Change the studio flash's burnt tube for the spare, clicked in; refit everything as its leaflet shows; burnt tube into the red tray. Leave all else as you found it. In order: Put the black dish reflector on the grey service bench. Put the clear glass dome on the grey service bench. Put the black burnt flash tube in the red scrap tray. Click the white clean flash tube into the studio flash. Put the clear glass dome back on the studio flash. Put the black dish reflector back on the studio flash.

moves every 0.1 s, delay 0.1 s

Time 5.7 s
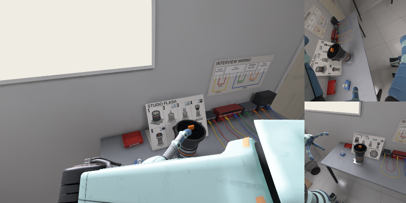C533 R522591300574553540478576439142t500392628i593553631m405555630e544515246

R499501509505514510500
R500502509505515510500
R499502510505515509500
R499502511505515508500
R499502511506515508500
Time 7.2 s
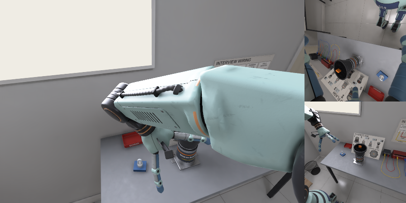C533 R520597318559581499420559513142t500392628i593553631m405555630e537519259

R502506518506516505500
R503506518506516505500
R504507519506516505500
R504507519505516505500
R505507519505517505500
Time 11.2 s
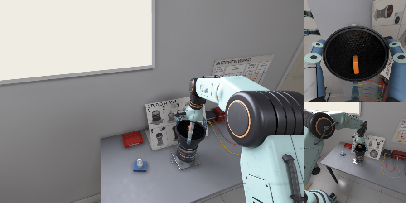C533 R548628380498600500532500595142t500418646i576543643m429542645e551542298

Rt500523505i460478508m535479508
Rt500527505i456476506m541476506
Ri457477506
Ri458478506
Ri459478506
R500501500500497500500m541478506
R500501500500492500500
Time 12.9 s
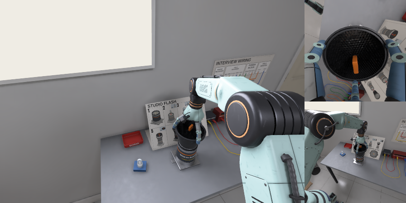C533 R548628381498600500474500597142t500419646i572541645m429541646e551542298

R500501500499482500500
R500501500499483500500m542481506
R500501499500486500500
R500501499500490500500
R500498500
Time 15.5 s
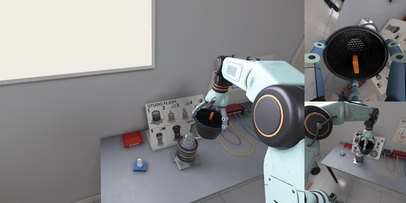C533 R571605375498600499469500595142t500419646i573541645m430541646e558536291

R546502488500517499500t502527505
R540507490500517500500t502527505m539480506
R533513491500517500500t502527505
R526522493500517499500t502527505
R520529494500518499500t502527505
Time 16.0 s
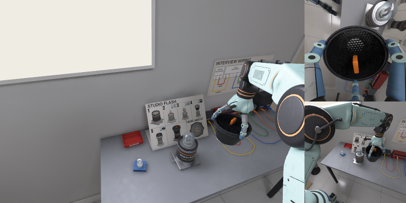C533 R593609370498600500502500600142t500419646i573541645m430541646e567535289

R513536496500518499500t502527505i458478506
R507542498500517500500t502527505
R503546499500517500500t502527505
R501548500500517500500t502527505
R499549500500516499500t502527505
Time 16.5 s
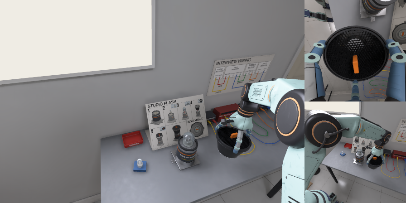C533 R598629368498600500532500595142t500419646i573541645m430541646e570539292

R499550499500516499500t502527505i457478506m538481506
R500548499501517500500t502527505
R500544499501515500500t502527505
R500530499500509500500t503527505
R499516500t503527505
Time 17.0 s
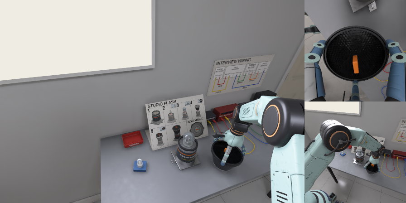C533 R598658368498600500561501579142t500420646i573541645m430541646e573548300

R499508500t503527505
R500505499t503527505
R500502500t503527505
R500502500t503527505
Rt503527505
Rt503527505
R500503500t502520505i468484508m528486507
R500502500t501507502i489495504m509495503
R500501500t500499500i501500500m499500500
R500498500t500497500i502501500m498501500
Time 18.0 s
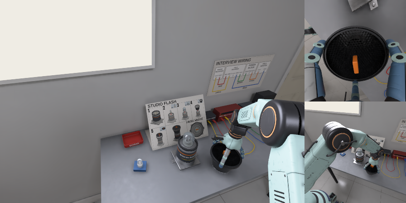C533 R598662369498600501562500578142t500419646i573542644m428542645e574550302

R500492500t500496499i504502499m497502499
R500483500t500489494i507505495m492505494
R500474500501500500500t500491495i505504496m493504495
R496465501504502498500t500495496i502502497m496503496
R492457502508504496500t500500499m499501499
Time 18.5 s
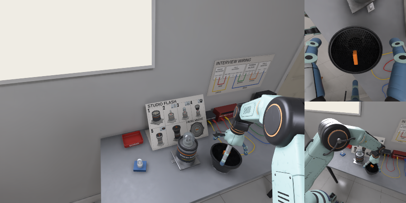C533 R598653369499600502562499578142t500407641i580547641m420546641e573547299

R487459502512505495500
R484466501514506496500
R484470502515506496500
R485472503516506497500i500500501
R483474503516506498500
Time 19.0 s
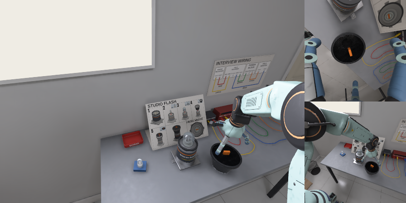C533 R590633370508596526569475568142t500408640i580546640m420547640e564531284

R480476503516505499500
R477480504517504500500
R475483505517504501500
R470488505517504503500
R467493506517503505500
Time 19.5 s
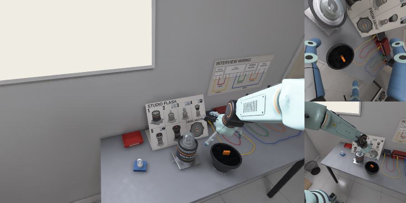C533 R578621373512583554575457550142t500408640i580546641m420547640e557522270

R463498508516501506500
R460502509516500507500
R457504509515500509500
R456505508514499511500
R464505506511499509500
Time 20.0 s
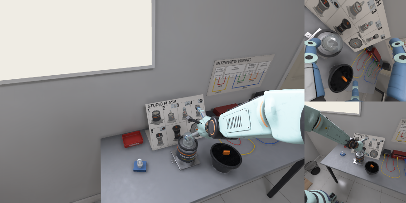C533 R558621378504565576582455534142t500408640i580546641m420547640e553521267

R475504505508499507500
R487502503
hold
hold
hold
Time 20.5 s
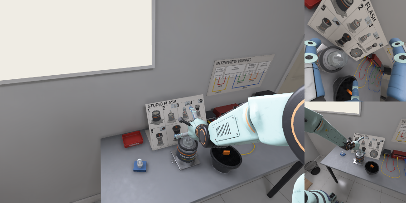C533 R549622379498558582586459531142t500408640i580546641m420547640e551522270

R500509500t500511507i487492506m510494507
R500518500
R500520500t500510505m510494505
R501518500t500508501i490494501m511494502
R501516500i489494500m511493500
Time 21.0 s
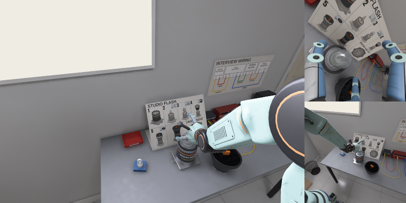C533 R549629379498558582586459531142t500420647i568539647m431540647e551524275

R500516500t500504500i490494500m510494500
R500515500t500507500i490494500m509494500
R500515499t500510500i490494500m510494500
R500513500t500509500i490494500m510494500
R500512500t500509500i490494500m510495500
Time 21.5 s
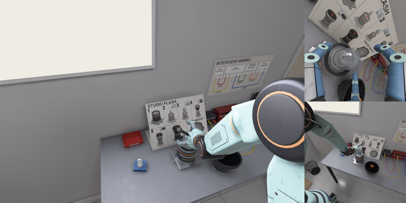C533 R549636379498558582586459531113t500431647i552530647m445531647e551528281

R500509500t500508500i490494500m510494500
R500508499t500509500i490494500m510494500
R500507500t500509500i490494500m510494500
R500505500t500510500i489494500m510494500
Rt500509500i494497500m511494500
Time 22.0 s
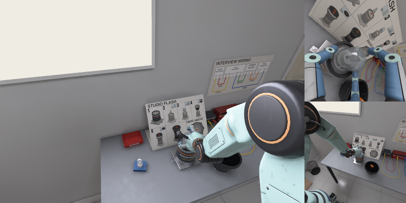C533 R549642380498558582586459531077t500446647i536520647m462522647e550531285

Rt500510500i495498500m505497500
Rt500512500i499500500m499501500
Rt500512499
Rt500502499i495497498m507496498
Rt500505498i487492496m516490495
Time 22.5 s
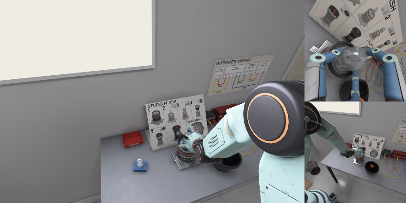C533 R549642379498558582586459531065t500459647i533519647m464521647e550531286

Rt500510497i481488493m523486493
Rt500514497i480489493m522488493
R500497500i480491493
R500492500m520489493
R500482500
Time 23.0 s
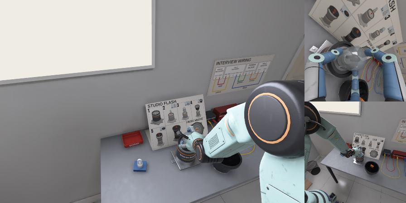C533 R549641379498558582586459531061t500458647i531517646m467519646e550531285

R500472500501500500500
R500464500
R501461500
R501467500
R500477501
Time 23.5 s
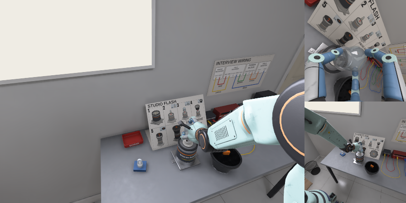C533 R549624379498557582586459531061t500458647i531517646m467519646e551524274

R500488501
hold
hold
hold
R491500493500498500500
R481499486500496500500i480493494
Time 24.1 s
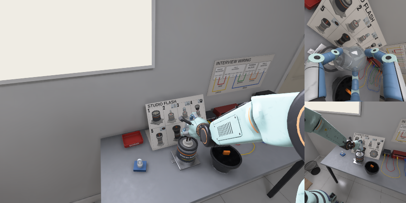C533 R549620379498557582586459531061t500457647i531517646m467519646e551522269

R470498478500493500500
R463499472500491500500
R460499470500491500500
R460503470500491501500
R463515473500491501500
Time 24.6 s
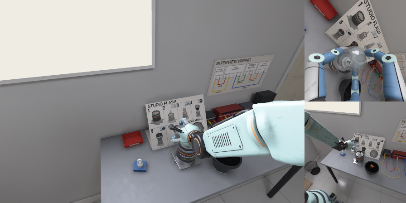C533 R533620367488557581581458541061t500458647i530517646m467519646e549518261

R468528477499492500500
R478541485499495500500
R489548492500497501500
R496551496
R499552498
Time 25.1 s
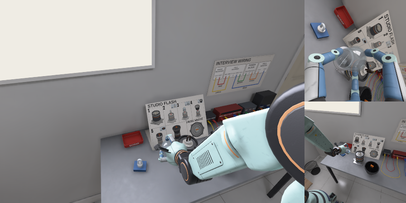C533 R519636357479557579576459550061t500458647i530517646m467519646e544523271

R500552499
R500551500
R500550499
R501546499
R501532499
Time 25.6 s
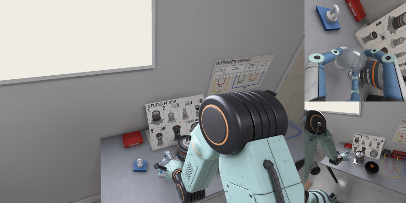C533 R518664356478557579576459550061t500458647i530517646m467519646e536543297

R500518499
R500509499
R500505499m522490493
R500503500
hold
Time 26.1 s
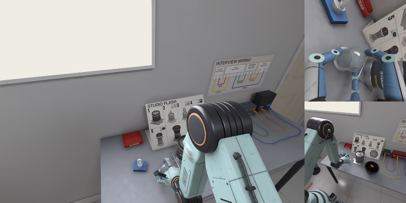C533 R518674356478557579576459550061t500458647i531517647m467519646e534553305

hold
Rt500507499i489496497m510494498
R501500500t500499500i499500500m500499500
R501496500t500498500i502501500m498501500
R500491500t500496500i503502500m497502500
R500483500t500490500i512507500m491505500
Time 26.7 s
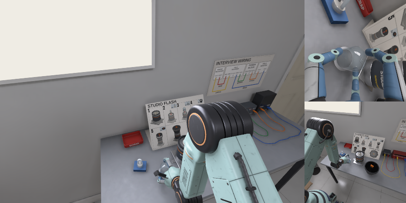C533 R518674356478557579576459550064t500457647i532518647m466521647e535552305

R500474501499500500500t500488500i514508500m488506500
R502462502497500499500t500493500
R503452503496499497500
R506452506494499495500
R508457508491499494500
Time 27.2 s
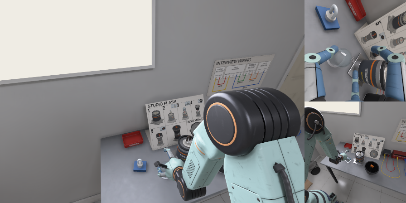C533 R519657357479560577575459552091t500445647i546526647m454527647e539536290

R508461509489499494500
R509464509488499494500
R512468511487499494500
R514473513485500493500
R517480514484500493500
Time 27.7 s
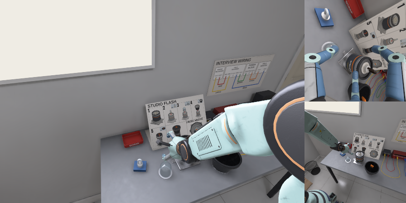C533 R523638361484574565570462561092t500445647i547527647m454527647e546522270

R519485516483500494500
R520491517482501495500
R521496518482501495500
R522501519482501496500
R523505519482501497500
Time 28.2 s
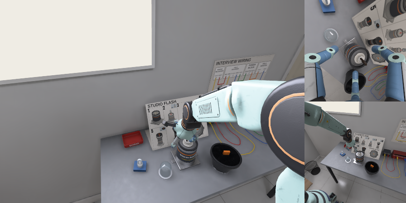C533 R534630369494593536566477571092t500445647i547527647m454527647e547525275

R524507520482502497500
R523507520483501497500
R520506516486501498500
R514505511490501499500
R507503506
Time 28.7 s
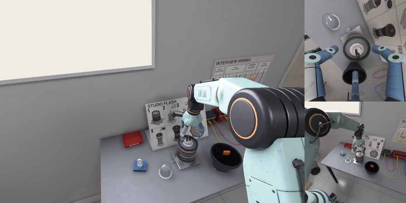C533 R546633379499600505567497575092t500445647i547527647m454527647e550540295

R502501502499500500500
hold
hold
R500511500t500506500i495497500m505497500
R500522500t500512500i490494500m510494500
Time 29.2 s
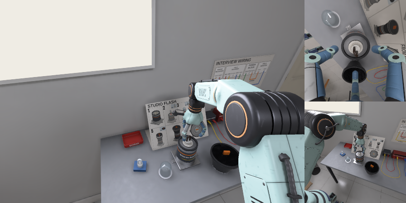C533 R548633380499600501567500574092t500445647i547527647m454527647e550543299

R499525500t500512500i490494500m510494500
R499522500t500512500i490494500m510494500
R500519500t500512500i489494500m510494500
R500516500t500512500i489494500m511494500
R500512500t500513500i489494500m511494500
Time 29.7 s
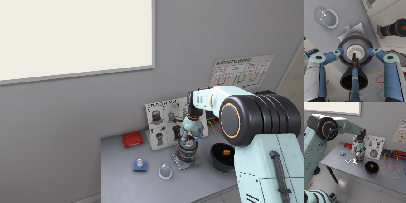C533 R548644380499600501567500574064t500461647i535520647m465520647e550546302

R500508499t500513500i489494500m511494500
R500504499t500512500i489494500m511494500
Rt500506500i494497500m506496500
Ri499500499m505497499
Rt500510495i486492493m512493493
